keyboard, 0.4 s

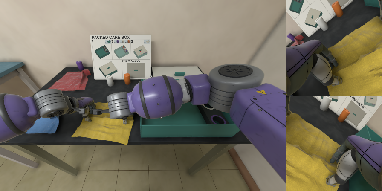R -80 424 315, 0 100 1, 4 -1 100, 39, tips 15 5 124, 20 56 125, 4 62 125, -12 58 122. L -258 424 322, 0 100 1, -4 1 -100, 30, tips 14 -17 125, 21 -61 125, 4 -62 125, -12 -58 122. Base. Head 0 42. Camera 439, 0 67 74, 100 0 0

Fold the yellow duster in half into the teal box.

R> w6 x8 index 1 -6 -1 middle 0 -6 0 ring 0 -7 0 L> w7 x23 thumb 1 3 -1 index 0 7 0 middle 0 6 0 ring 0 6 0
